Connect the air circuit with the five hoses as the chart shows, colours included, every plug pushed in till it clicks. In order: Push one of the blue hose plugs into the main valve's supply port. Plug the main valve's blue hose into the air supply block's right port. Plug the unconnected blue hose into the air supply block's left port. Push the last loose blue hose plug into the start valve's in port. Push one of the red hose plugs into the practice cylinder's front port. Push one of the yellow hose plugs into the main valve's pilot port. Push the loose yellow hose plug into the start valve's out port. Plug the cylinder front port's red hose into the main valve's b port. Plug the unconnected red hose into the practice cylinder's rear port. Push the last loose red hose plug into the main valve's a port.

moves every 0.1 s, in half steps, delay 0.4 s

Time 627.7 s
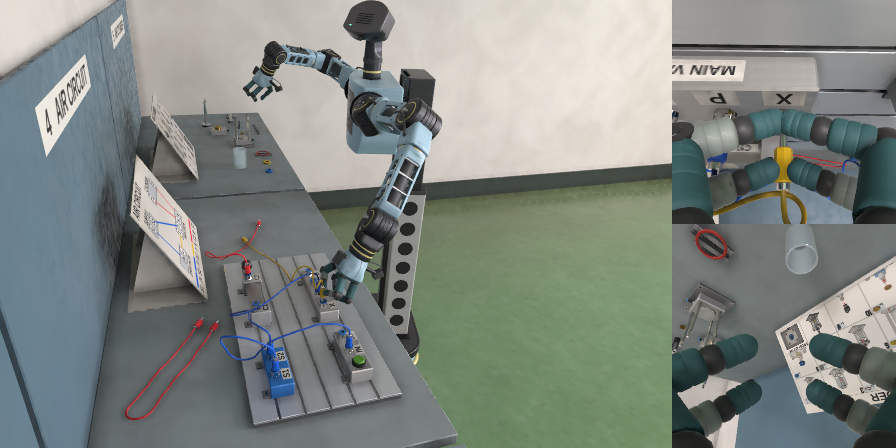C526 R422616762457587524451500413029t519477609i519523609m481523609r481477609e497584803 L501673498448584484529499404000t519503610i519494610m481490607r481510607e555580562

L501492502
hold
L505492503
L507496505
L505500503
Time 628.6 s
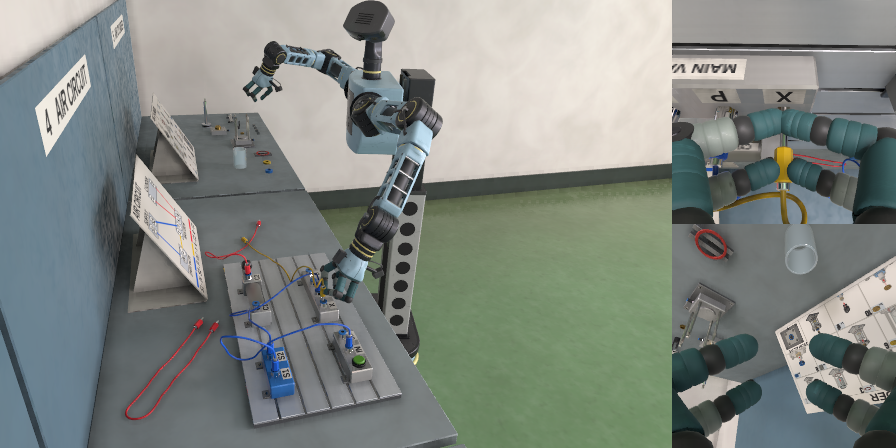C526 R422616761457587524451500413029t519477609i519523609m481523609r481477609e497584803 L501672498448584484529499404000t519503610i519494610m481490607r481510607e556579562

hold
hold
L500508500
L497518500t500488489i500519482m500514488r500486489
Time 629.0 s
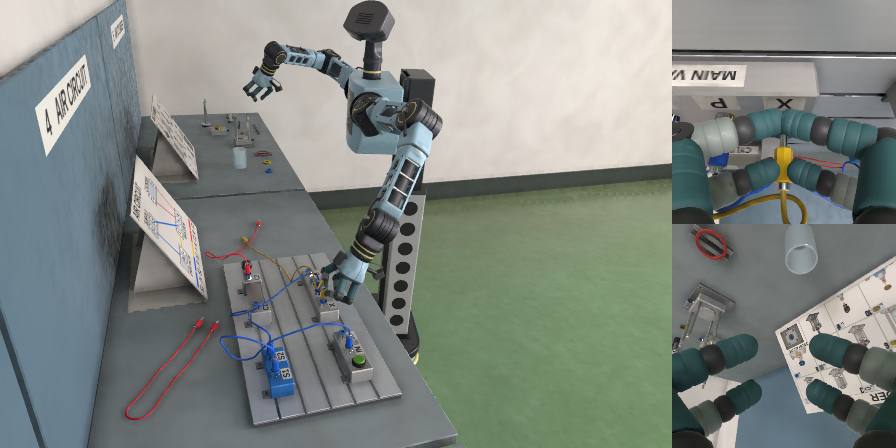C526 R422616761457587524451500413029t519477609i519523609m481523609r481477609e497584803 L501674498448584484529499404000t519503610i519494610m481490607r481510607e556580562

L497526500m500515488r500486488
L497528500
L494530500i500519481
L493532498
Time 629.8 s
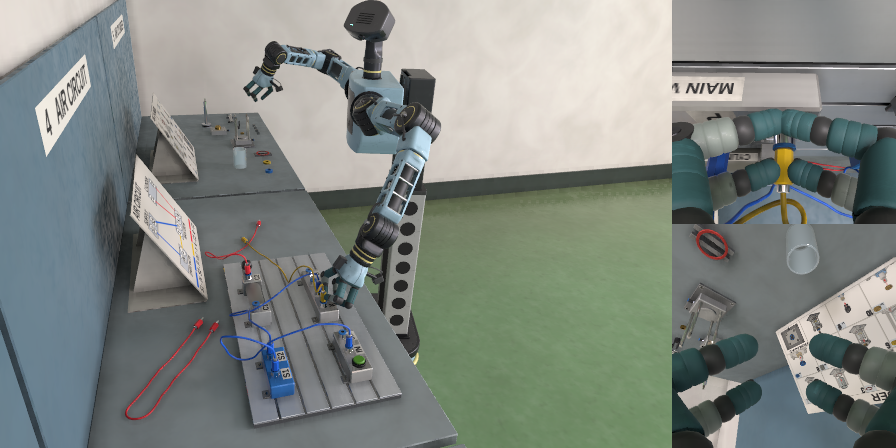C526 R422616762456587524451499413029t519477609i519523609m481523609r481477609e497584803 L501677498447583483529499404000t519503609i519494610m481490606r481511606e555583561

L499498498
L500494500m500514489
L500492500
hold
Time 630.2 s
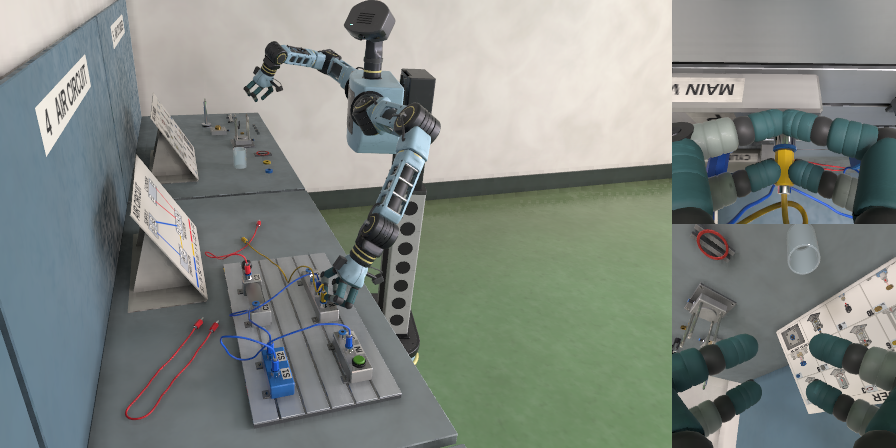C526 R422616763456587524451499413029t519477609i519523609m481523609r481477609e497584803 L501677498447583483529499404000t519504609i519494609m481490606r481511606e554583561

hold
hold
L501498502
hold
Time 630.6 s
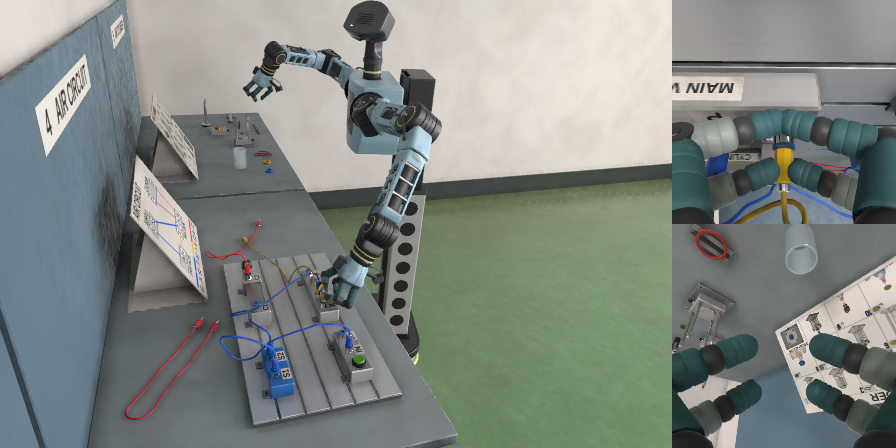C526 R422616761457587524451500413029t519477609i519523609m481523609r481477609e497584803 L501676498447583484529500404000t519503609i519494610m481490607r481510607e555582561

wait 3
Lt500492492i500514486m500512491r500489491
Lt500503497i500502494m500503497r500498497
Lt500510499i500490499m500494501r500506502
Lt500513500i500488500m500492502r500508502
Lm500492502r500508502
Lt500506501r500505501
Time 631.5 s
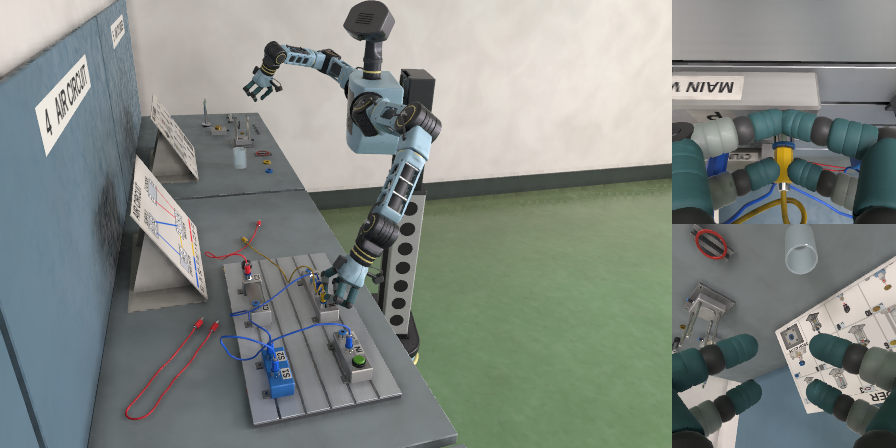C526 R422616761457587524451500413029t519477609i519523609m481523609r481477609e497584803 L501676498447583484529500404000t519505609i519494609m481490607r481510607e555582561

Lm500498500r500501500
L503496503
L507480505m500501500
L515456505
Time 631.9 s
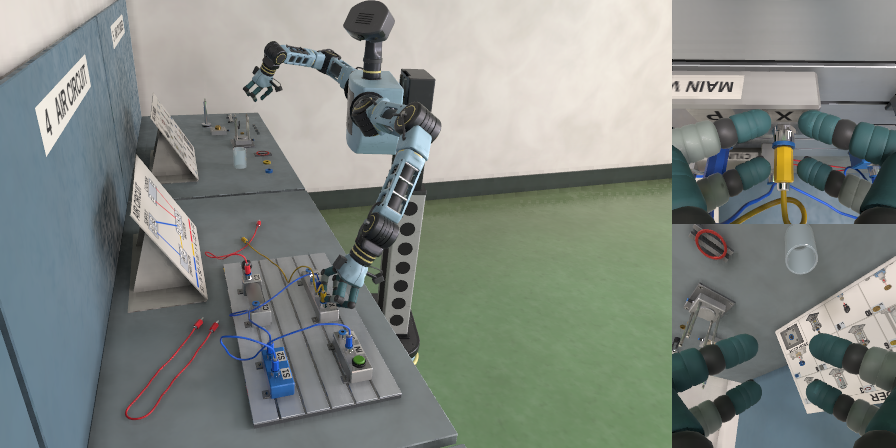C526 R422616761457587524451500413029t519477609i519523609m481523609r481477609e497584803 L501676498447583484529499404017t519517609i519484609m481482609r481518609e555582561

L526426509
L537402513
L544386515
L546380516t500504500i500496500m500496500r500504500
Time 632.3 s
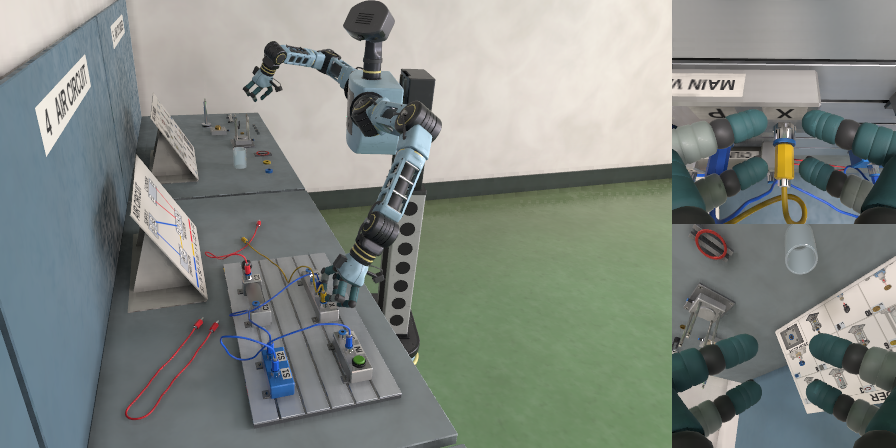C526 R422616761457587524451500413029t519477609i519523609m481523609r481477609e497584803 L501675498447583484529500404020t519518609i519482609m481482609r481518609e555581561

L536378511t500505500i500495500m500495500r500505500
L522376507
L511372504
L504372502
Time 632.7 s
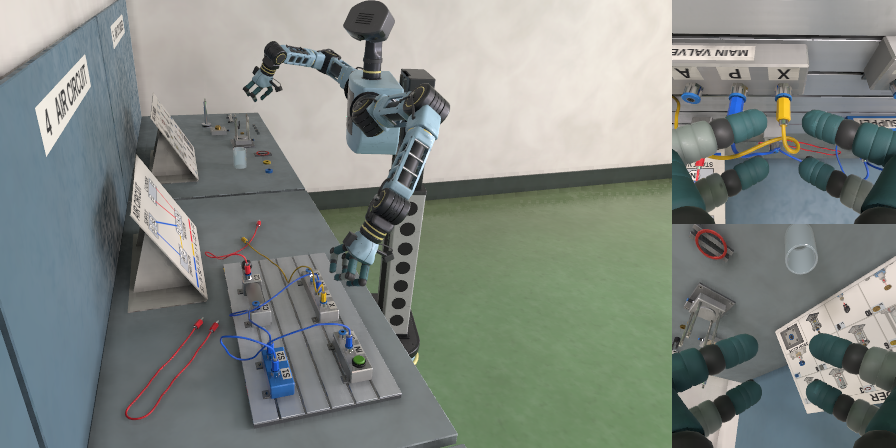C526 R422616761457587524451500413029t519477609i519523609m481523609r481477609e497584803 L508657500448584483529499404021t519519609i519482609m481482609r481519609e562568569

L501370502
L501370502
L501376502
L501388502e503480521
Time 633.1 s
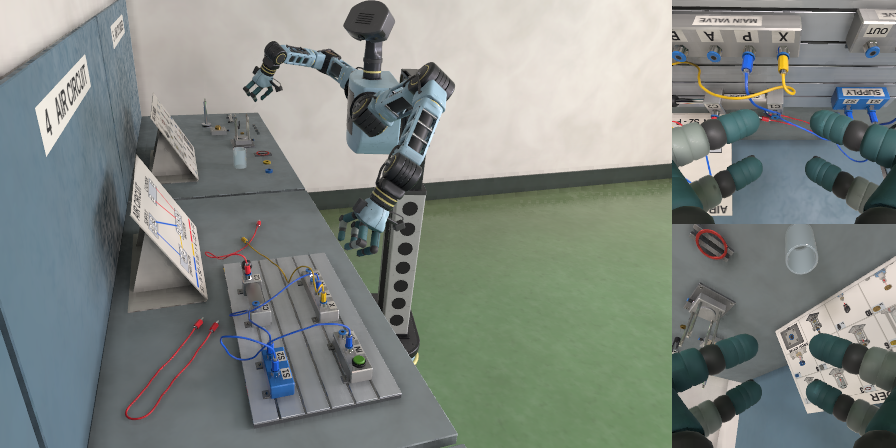C526 R422616762457587524451500413029t519477609i519523609m481523609r481477609e497584803 L511638501448584483529499404029t519523609i519477609m481477609r481523609e563560574

L501420502e508494512
L503456500501500502500
L503484500
hold
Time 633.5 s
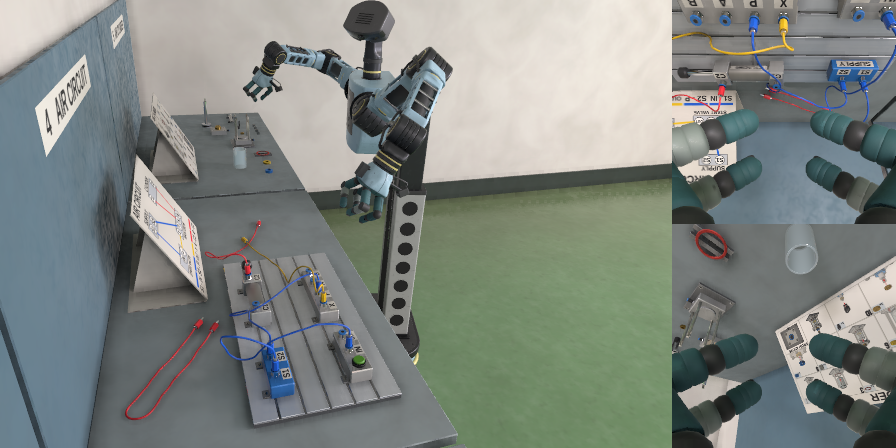C526 R422616762457587524451500413029t519477609i519523609m481523609r481477609e497584803 L511615501448584483529499404030t519523609i519477609m481477609r481523609e562550581

hold
hold
R501502502 L501502502
R501514502e500514500 L501512502e502514499
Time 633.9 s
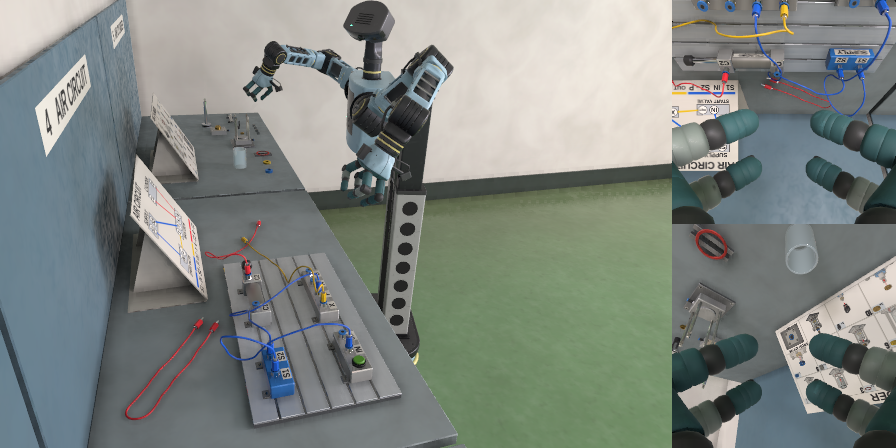C526 R422616762457587524451500413029t519477609i519523609m481523609r481477609e497584803 L511610501448584484529500404030t519523609i519477609m481477609r481523609e563551582

R501530502e500530500 L501530502e502532499
R501550502e501548502 L501548502e502548499
R501562502e501556502 L501562502e502556499
R501562502e501558502 L501562502e500556497
R503558503e501554502 L503558503e500554500
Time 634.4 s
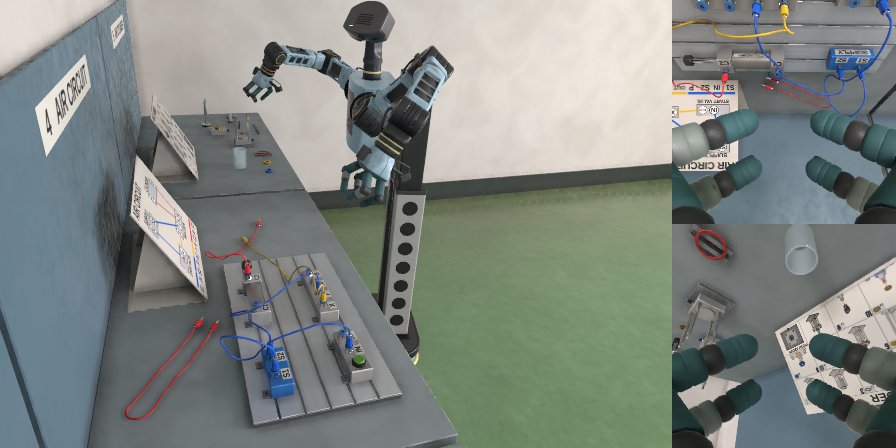C526 R422617762457587524451500413029t519477609i519523609m481523609r481477609e497584803 L511611501447584484529500404030t519523609i519477609m481477609r481523609e563551582

R504550502e500552500 L504550502e500552500
R503542500e500548500 L504540502e498550501
R501524502e499536498 L503524500e498538501
R501510502 L501510502e498520501
